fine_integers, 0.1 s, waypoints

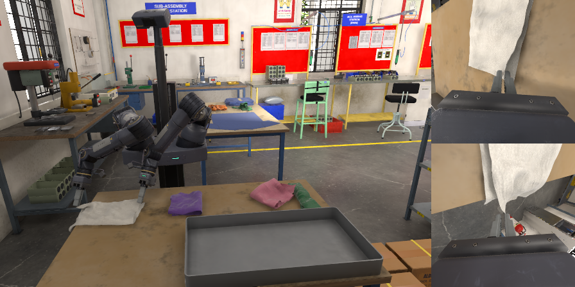R 413 -384 22, 50 -21 -84, 86 4 50, 7. L 435 -96 27, 52 -27 -81, -84 0 -54, 6. Base. Camera 1581 164 665, -95 7 -32, 9 100 -3
41320,-38384,2180,18559,18208,3006,725,43549,-9618,2716,-19001,20575,-8618,574,0,0,0

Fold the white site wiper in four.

40966,-38475,2597,18534,18186,3021,1325,42981,-9423,3145,-18979,20556,-8652,1374,-1,14,0
